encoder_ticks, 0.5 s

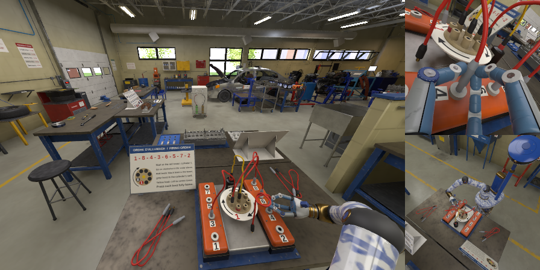R joints 36 60 5 79 60 100 -49, 540 -48 143, 7 99 -13, 100 -7 -5, 9, tips 0 -17 146, 8 8 143, -3 8 141. Torso joints 558. Base. Camera 28 174 752, 86 22 -46, 25 -97 0
2454,2732,2105,2946,2729,3185,1486,9,0,-17,146,8,8,143,-3,8,141,558,0,0,2048

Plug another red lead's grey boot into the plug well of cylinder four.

2435,2697,2079,2955,2699,3142,1496,9,0,8,132,-10,-10,127,13,-8,126,558,0,0,2048
